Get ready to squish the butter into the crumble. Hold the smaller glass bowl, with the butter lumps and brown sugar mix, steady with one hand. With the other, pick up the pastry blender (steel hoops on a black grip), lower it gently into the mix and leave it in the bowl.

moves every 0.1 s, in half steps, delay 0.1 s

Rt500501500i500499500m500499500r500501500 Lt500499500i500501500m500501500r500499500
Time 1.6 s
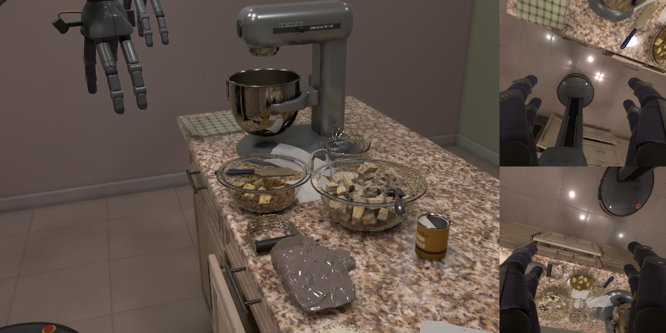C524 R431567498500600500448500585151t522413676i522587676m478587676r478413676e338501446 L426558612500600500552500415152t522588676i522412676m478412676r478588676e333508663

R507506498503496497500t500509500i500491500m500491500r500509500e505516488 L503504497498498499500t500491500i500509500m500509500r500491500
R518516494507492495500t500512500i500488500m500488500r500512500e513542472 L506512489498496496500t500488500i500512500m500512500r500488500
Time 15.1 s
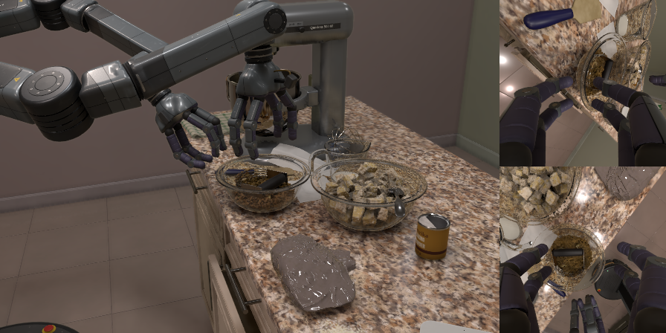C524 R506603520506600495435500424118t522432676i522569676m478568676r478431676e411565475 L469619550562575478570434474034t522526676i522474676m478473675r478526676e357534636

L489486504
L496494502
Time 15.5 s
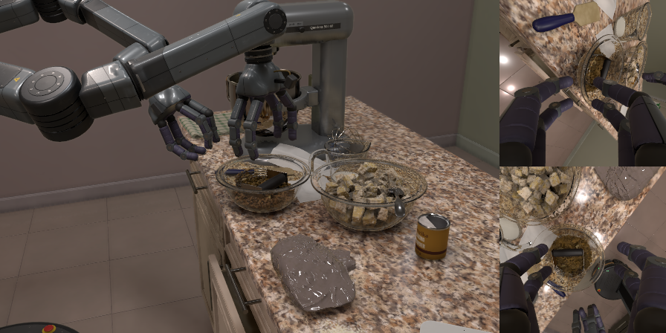C524 R506603519506600495435500424118t522432676i522569676m478568676r478431676e411565475 L467617550562575478571434474034t522526676i522474676m478473675r478526676e357533638

hold
hold
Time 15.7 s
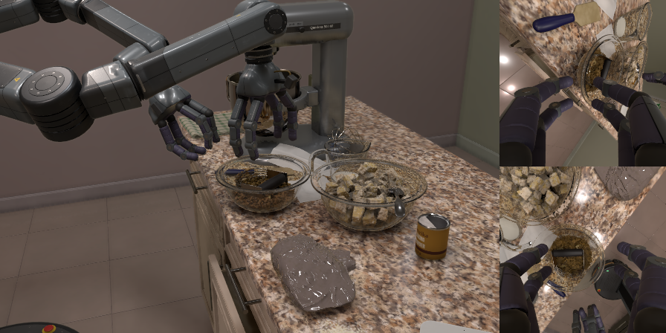C524 R506603519506600495435500424118t522432676i522569676m478568676r478431676e411565475 L467617550562575478571434474034t522526676i522474676m478473675r478526676e357533638

L500500500
R500500503 L500502500
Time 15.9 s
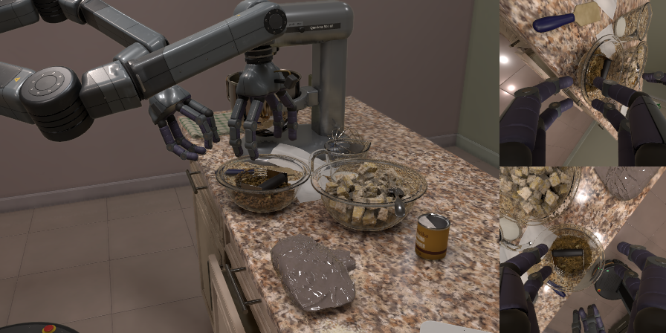C524 R506603519506600495435500424118t522432676i522569676m478568676r478431676e411565475 L467617550562575478571434474034t522526676i522474676m478473675r478526676e357533638

hold
hold
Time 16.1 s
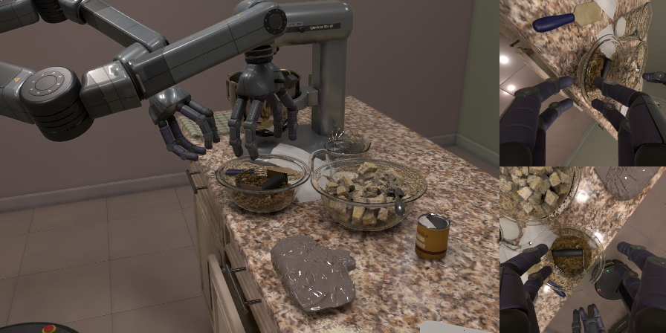C524 R506603520506600495435500424118t522432676i522569676m478568676r478431676e411565475 L467617550562575478571434474034t522526676i522474676m478473675r478526676e357533638

hold
hold
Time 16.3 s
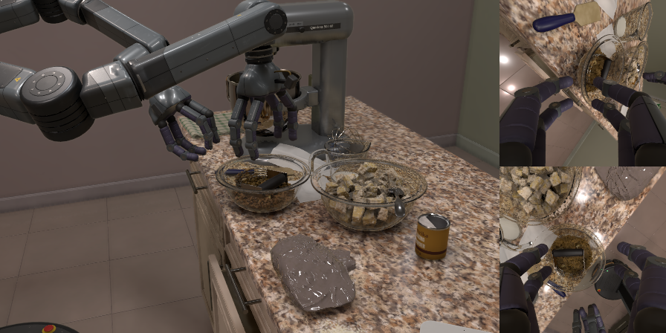C524 R506604520506600495435500424118t522432676i522569676m478568676r478431676e411565475 L467617550562575478571434474034t522526676i522474676m478473675r478526676e357533638

hold
hold
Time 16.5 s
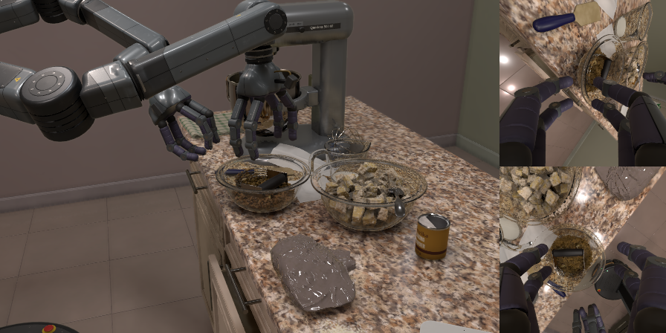C524 R506603520506600495435500424118t522432676i522569676m478568676r478431676e411565475 L467617550562575478571434474034t522526676i522474676m478473675r478526676e357533638

hold
hold
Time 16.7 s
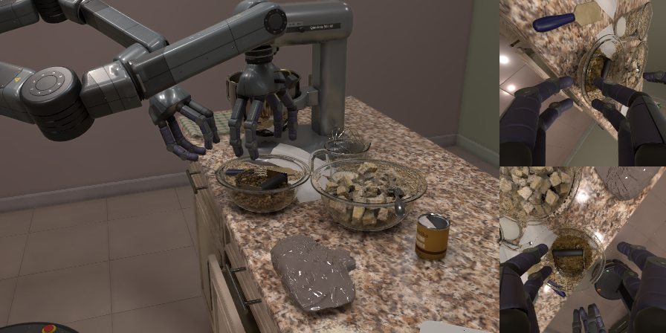C524 R506603520506600495435500424118t522432676i522569676m478568676r478431676e411565475 L467617550562575478571434474034t522526676i522474676m478473675r478526676e357533638

hold
hold
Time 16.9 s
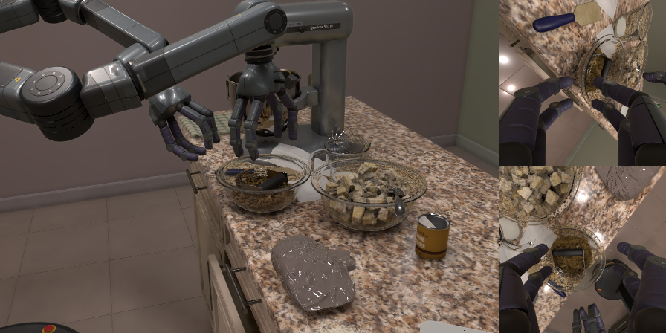C524 R506603520506600495435500424118t522432676i522569676m478568676r478431676e411565475 L467617550562575478571434474034t522526676i522474676m478473675r478526676e357533638

hold
hold
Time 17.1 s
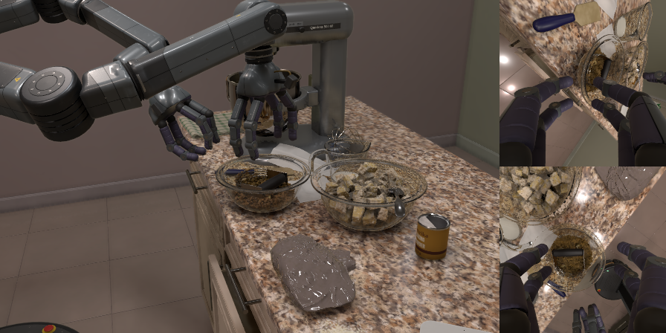C524 R506603520506600495435500424118t522432676i522569676m478568676r478431676e411565475 L467617550562575478571434474034t522526676i522474676m478473675r478526676e357533638

hold
hold
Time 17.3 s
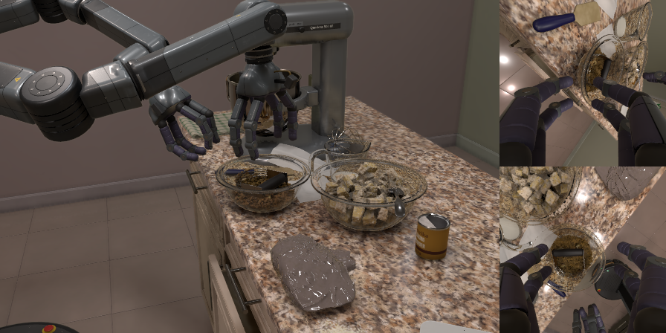C524 R506603520506600495435500424118t522432676i522569676m478568676r478431676e411565475 L467617550562575478571434474034t522526676i522474676m478473675r478526676e357533638

hold
hold
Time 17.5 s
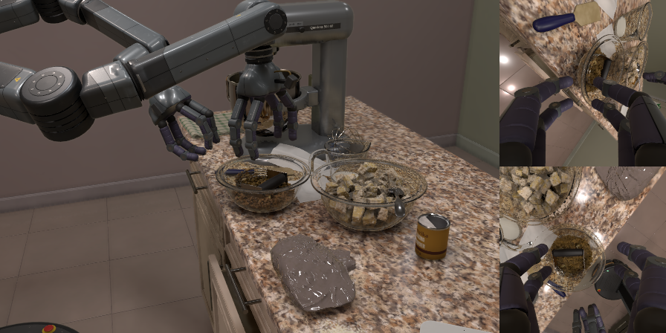C524 R506603520506600495435500424118t522432676i522569676m478568676r478431676e411565475 L467617550562575478571434474034t522526676i522474676m478473675r478526676e357533638

done
